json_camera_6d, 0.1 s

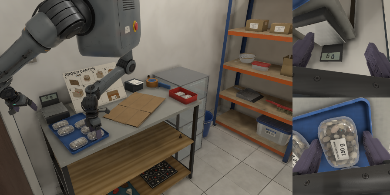R -292 215 1162, 3 90 44, 62 33 -71, 76. L -704 65 1173, 0 48 88, -100 5 -3, 94. Base. Camera 714, -3 -90 -44
{"right": {"position": [-0.292, 0.215, 1.162], "rotation": [0.784, -0.299, 0.544, 0.620, 0.328, -0.713], "gripper": 0.076}, "left": {"position": [-0.704, 0.065, 1.173], "rotation": [0.061, 0.875, -0.480, -0.998, 0.053, -0.030], "gripper": 0.094}, "base": [0.000, 0.000, 0.000]}

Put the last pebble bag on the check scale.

{"right": {"position": [-0.292, 0.216, 1.162], "rotation": [0.783, -0.297, 0.546, 0.621, 0.325, -0.714], "gripper": 0.076}, "left": {"position": [-0.704, 0.065, 1.173], "rotation": [0.061, 0.875, -0.480, -0.998, 0.054, -0.029], "gripper": 0.094}, "base": [0.000, 0.000, 0.000]}
